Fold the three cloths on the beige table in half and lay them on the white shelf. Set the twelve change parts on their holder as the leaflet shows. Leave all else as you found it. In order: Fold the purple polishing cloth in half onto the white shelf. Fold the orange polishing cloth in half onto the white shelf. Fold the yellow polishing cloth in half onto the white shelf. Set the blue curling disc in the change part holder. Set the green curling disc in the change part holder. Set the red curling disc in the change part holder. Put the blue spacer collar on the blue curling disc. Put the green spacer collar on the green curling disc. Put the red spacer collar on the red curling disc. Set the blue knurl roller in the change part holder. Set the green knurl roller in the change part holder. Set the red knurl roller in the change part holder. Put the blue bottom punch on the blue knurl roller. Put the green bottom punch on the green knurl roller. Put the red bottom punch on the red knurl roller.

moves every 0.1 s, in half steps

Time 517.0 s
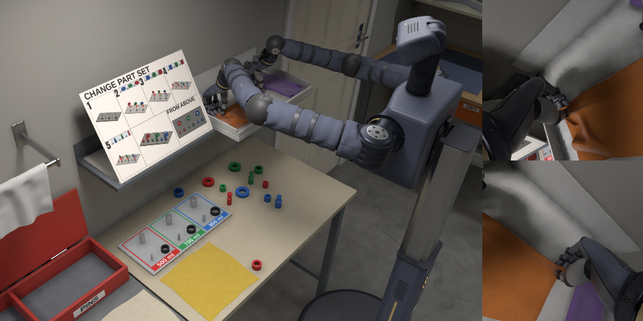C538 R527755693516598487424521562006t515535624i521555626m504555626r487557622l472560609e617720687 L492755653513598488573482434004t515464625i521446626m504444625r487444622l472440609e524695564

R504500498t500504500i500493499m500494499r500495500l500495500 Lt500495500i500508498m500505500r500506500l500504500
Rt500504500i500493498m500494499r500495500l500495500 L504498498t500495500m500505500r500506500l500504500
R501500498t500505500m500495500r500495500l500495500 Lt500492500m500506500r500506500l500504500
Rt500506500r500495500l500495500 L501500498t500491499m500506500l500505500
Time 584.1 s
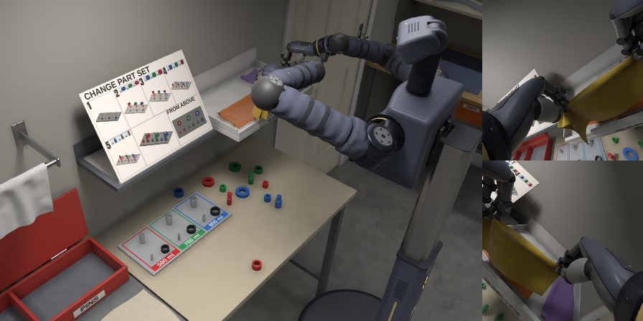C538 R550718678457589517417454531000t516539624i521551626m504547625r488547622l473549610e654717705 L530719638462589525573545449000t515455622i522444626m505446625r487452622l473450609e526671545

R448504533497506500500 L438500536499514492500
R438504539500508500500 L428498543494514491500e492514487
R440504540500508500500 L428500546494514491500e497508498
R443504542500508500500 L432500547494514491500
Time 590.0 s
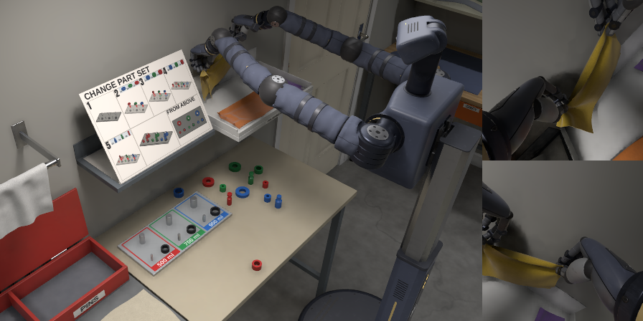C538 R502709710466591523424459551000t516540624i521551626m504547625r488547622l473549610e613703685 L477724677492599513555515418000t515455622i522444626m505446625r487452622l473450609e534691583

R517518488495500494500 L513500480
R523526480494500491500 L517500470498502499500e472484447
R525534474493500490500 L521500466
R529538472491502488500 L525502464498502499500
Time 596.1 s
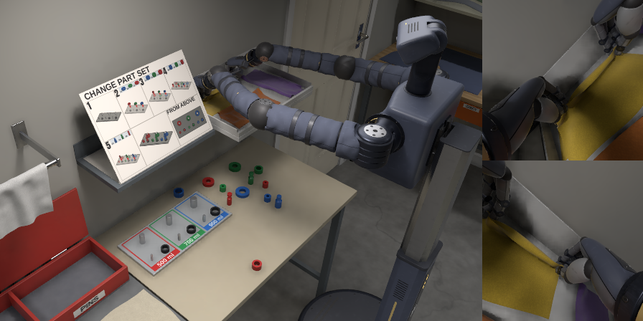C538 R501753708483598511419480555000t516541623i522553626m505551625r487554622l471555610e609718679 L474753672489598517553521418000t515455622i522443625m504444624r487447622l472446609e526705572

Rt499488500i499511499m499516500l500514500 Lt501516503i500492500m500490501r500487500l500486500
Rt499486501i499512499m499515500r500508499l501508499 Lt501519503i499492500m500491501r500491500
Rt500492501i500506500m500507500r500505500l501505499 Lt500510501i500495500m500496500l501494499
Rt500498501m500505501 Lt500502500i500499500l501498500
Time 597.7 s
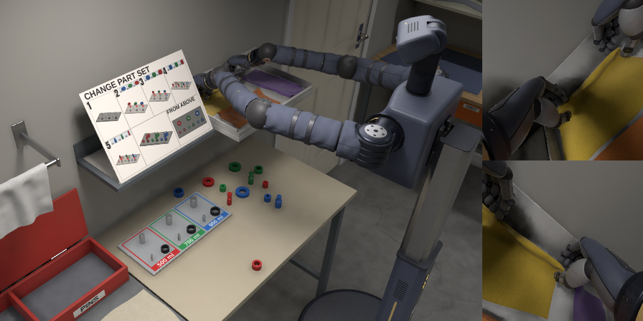C538 R502750707478596516420473554021t515529625i521564625m504565625r487565622l473567609e612719682 L475750672484596522552527419021t516471624i521435625m504436625r487435622l473433609e525702568

R503472500505500506500m500499500 L504472498505500506500
R508464493507500508500 L506464495507500508500
R513458490507500508500 L513458490507500508500
R512468491 L510468490504500505500
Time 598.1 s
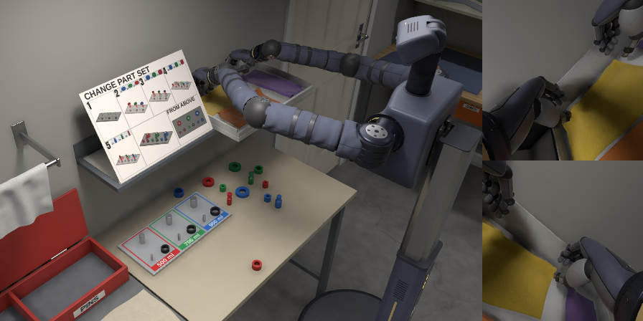C538 R503742706472594520422466552021t515529625i521564625m504565625r487565622l473567609e615719685 L476741670479594526550534420021t516471624i521435625m504436625r487435622l473433609e523697563

hold
L500498500
hold
hold
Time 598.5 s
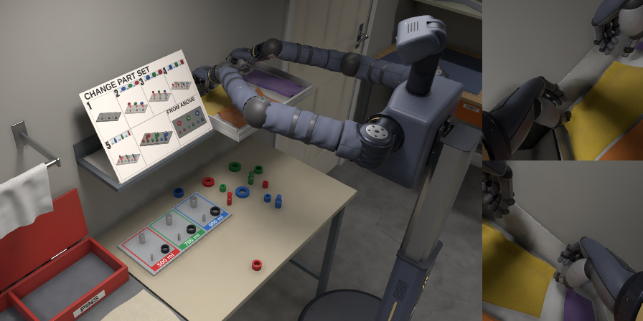C538 R503742706473594520422466552021t515529625i521564625m504565625r487565622l473567609e616718686 L476741670479594526550534420021t516471624i521435625m504436625r487435622l473433609e523696562

hold
hold
L503498500
hold
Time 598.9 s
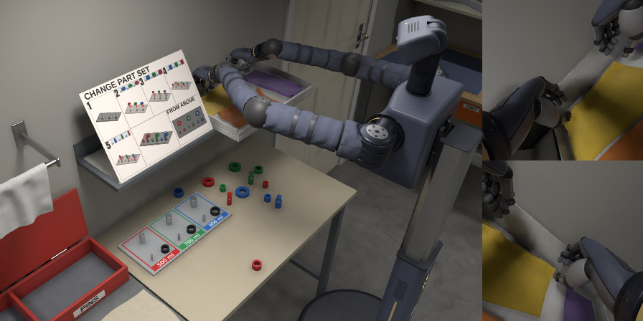C538 R503741706473594520422466552021t515529625i521564625m504565625r487565622l473567609e616718686 L476741670478594526550534420021t516471624i521435625m504436625r487435622l473433609e523696562

hold
R520488493498500499500 L517488488498500499500
R544476485498502496500 L538478473495502496500e494470465
R568472476495502494500 L557474458494502495500e492464454
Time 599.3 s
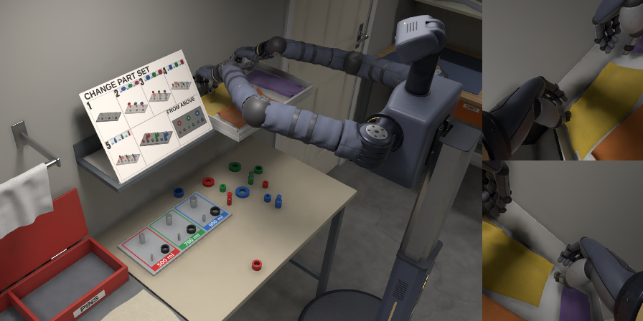C538 R509739704475595519422468553021t515529625i521564625m504565625r487565622l473567609e619718688 L481738667480595524550531419021t516471624i521435625m504436625r487435622l473433609e522693558

R584474468493502492500e553494540 L570478447492502494500e493468440
R591484469493502490500 L573486440490504493500e493474440
R590494470493502490500 L571496438490504493500e496478439
R588502469491502488500 L567502438489504492500e498482443
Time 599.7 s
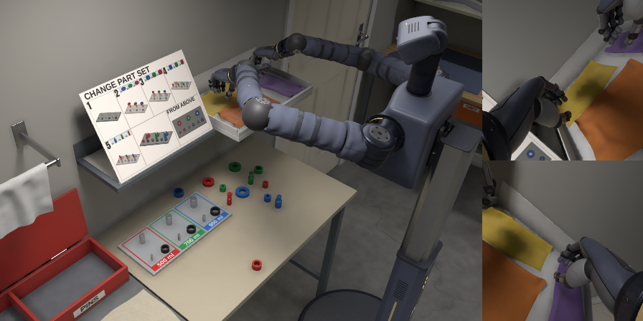C538 R529736697481597515421476556021t515529625i521564625m504565625r487565622l473567609e631718697 L498736653485597519550524417021t516471624i521435625m504436625r487435622l473433609e521687545

R588502469491502488500 L565502436489504492500e499486444
R590502467491502488500 L568500433489504492500e501488446
R592502467491502488500 L569502432489502492500e502490447
R592500467493502490500 L567502430489502492500e505488446
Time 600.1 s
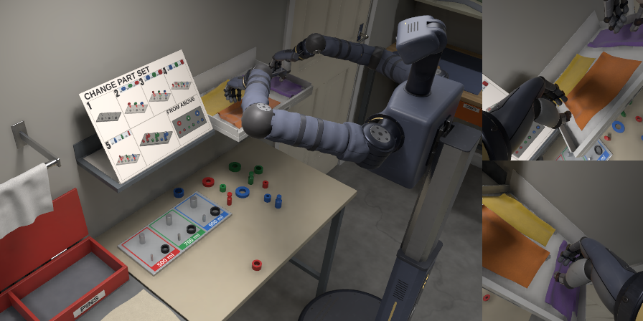C538 R549736689488599509420485558021t515529625i521564625m504565625r487565622l473567609e643719702 L512736638491599512549515414021t516471624i521435625m504436625r487435622l473433609e521685533

R591500469493502490500 L564502431489504492500e507492448
R591502469491502488500 L563504430490504493500e508496446
R590504467490502490500 L561504428490504493500e509496444
R590504467492502491500 L561504426489504492500e511498446
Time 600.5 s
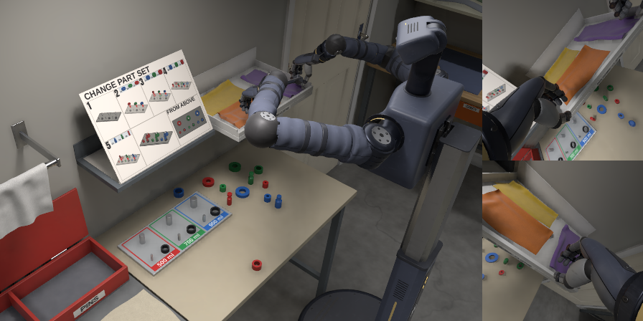C538 R570737682494600504420493560021t515529625i521564625m504565625r487565622l473567609e655719705 L526737622496600505547507412021t516471624i521435625m504436625r487435622l473433609e523683520

R588504469493502490500 L558504426489504492500e512500447
R572504474494502491500 L547504440492502494500
R550502483495502494500 L532504457494502495500
R526502492496500495500 L514502478
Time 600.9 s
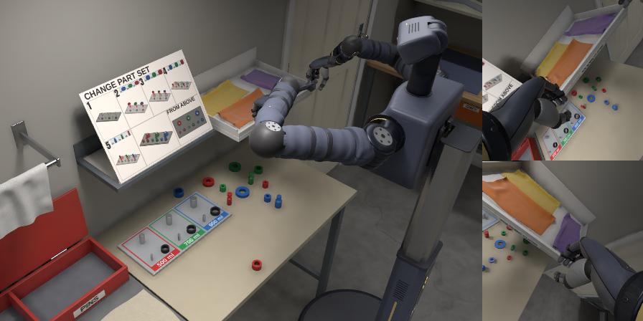C538 R584737677499600501421499561021t515529625i521564625m504565625r487565622l473567609e665718706 L536737610500600501546501411021t516471624i521435625m504436625r487435622l473433609e525684511

hold
hold
hold
hold
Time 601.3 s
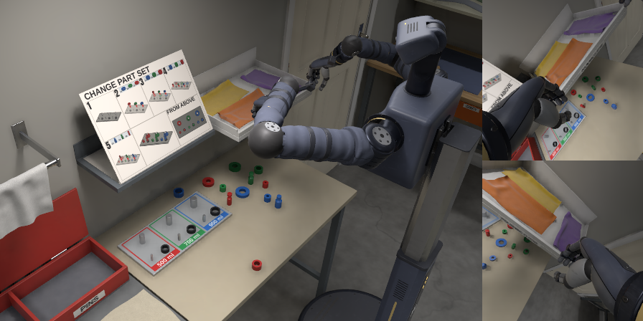C538 R584738677500600500421500561021t515529625i521564625m504565625r487565622l473567609e665718706 L535738610500600500545500411021t516471624i521435625m504436625r487435622l473433609e525684510

hold
hold
hold
R500500500
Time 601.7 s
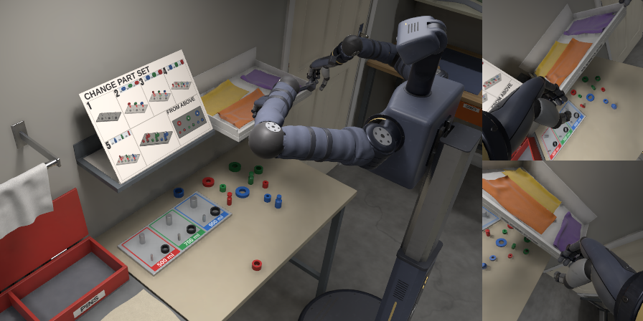C538 R584738677500600500421500561021t515529625i521564625m504565625r487565622l473567609e665718706 L535737610500600500545500411021t516471624i521435625m504436625r487435622l473433609e525684510

hold
hold
hold
B500500502
B500500506
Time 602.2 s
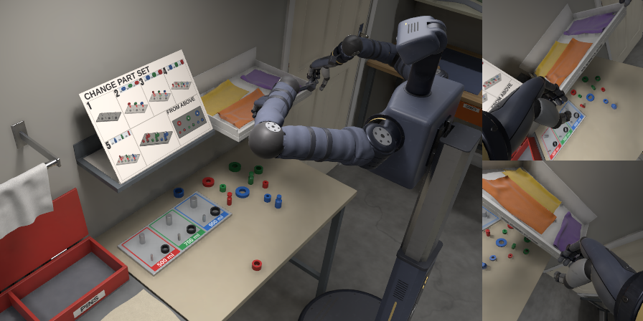C538 R584737677500600500421500561021t515529625i521564625m504565625r487565622l473567609e665718706 L535737610500600500546500411021t516471624i521435625m504436625r487435622l473433609e525684510

B500500513
B500500521
L500500497 B500500529
B500500535
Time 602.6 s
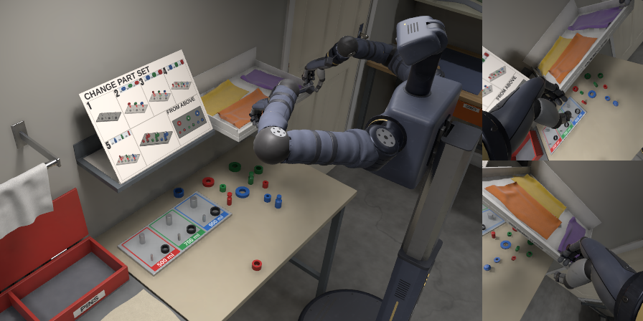C538 R578738673500600500417500556021t515529625i521564625m504565625r487565622l473567609e657718707 L533738604500600500551500414021t516471624i521435625m504436625r487435622l473433609e529684503

B500500541
L500500497 B500500546
R498500499 B500500552
B500500558
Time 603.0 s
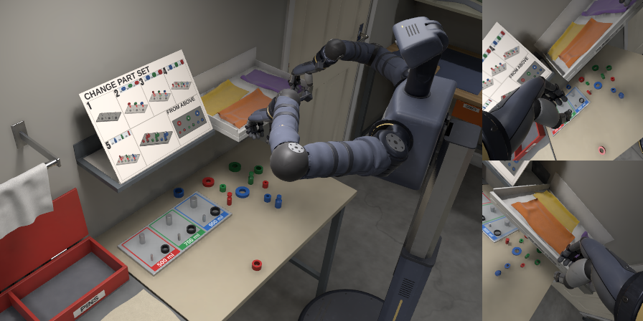C538 R564738662500600500410500544021t515529625i521564625m504565625r487565622l473567609e637718707 L530738587500600500562500422021t516471624i521435625m504436625r487435622l473433609e540684486

R500498497 L501500498500498500500 B500500563
B500500567
B500500571
L501498498 B500500575
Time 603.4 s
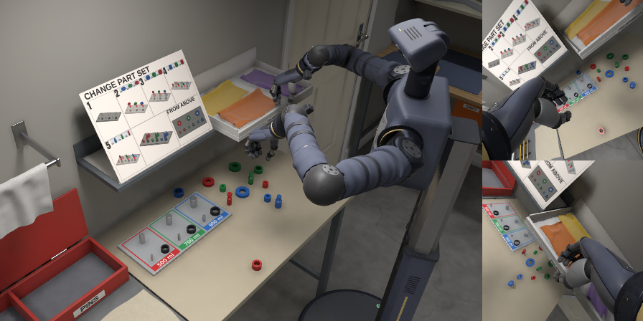C538 R549737645500600500404500528021t515529625i521564625m504565625r487565622l473567609e610718701 L528738565500600500576500435021t516471624i521435625m504436625r487435622l473433609e559684466

B500500577
R501500498 B500500579
B500500581
B500500583
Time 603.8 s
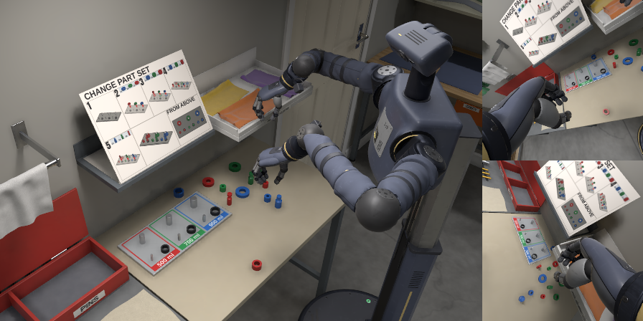C538 R532737615500600500400500501021t515529625i521564625m504565625r487565622l473567609e579718688 L534737533500600500590500457021t516471624i521435625m504436625r487435622l473433609e587684447

B500500583
B500500583
B500500583
B500500581
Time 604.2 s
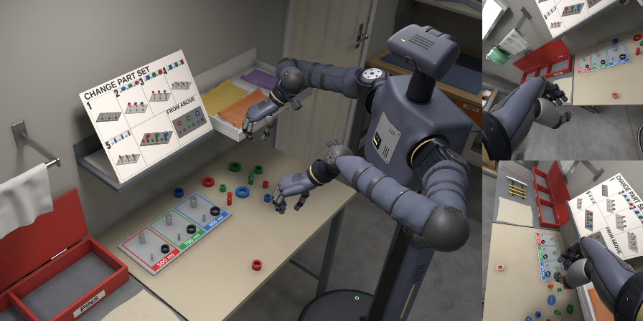C538 R524738584500600500403500475021t515529625i521564625m504565625r487565622l473567609e551718666 L547737505500600500598500482021t516471624i521435625m504436625r487435622l473433609e620684435

B500500579
B500500576
B500500573
B500500569
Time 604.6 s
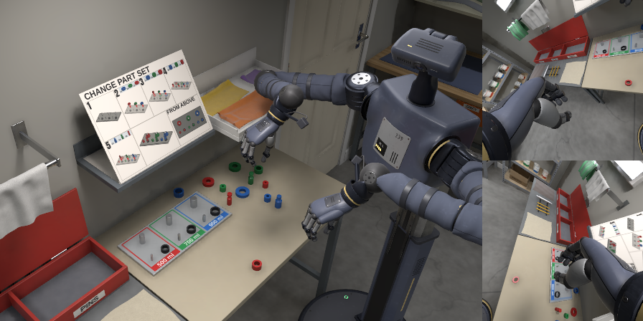C538 R525738555500600500412500453021t515529625i521564625m504565625r487565622l473567609e531718640 L565737483500600500600500505021t516471624i521435625m504436625r487435622l473433609e652684432

B500500566
B500500561
B500500555
R499500502 L499500502 B500500549
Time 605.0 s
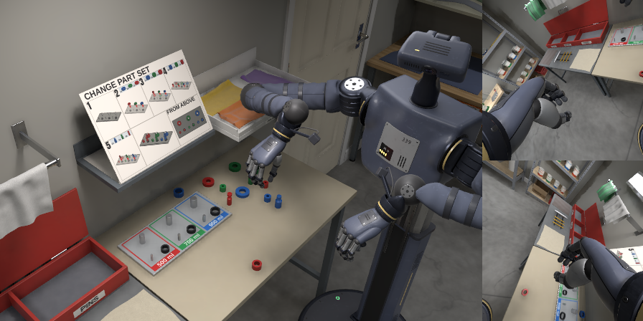C538 R530737531500600500422500438021t515529625i521564625m504565625r487565622l473567609e520718617 L583737468500600500597500524021t516471624i521435625m504436625r487435622l473433609e678684435

B500500544
B500500538
B500500531
R500500503 B500500525
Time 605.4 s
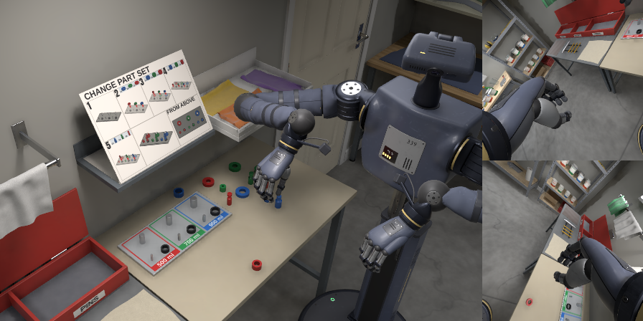C538 R535738517500600500430500429021t515529625i521564625m504565625r487565622l473567609e515718601 L596738461500600500594500535021t516471624i521435625m504436625r487435622l473433609e694684439

B500500518
R498500503 L496500502500502500500 B500500511
B501500504
B505500500
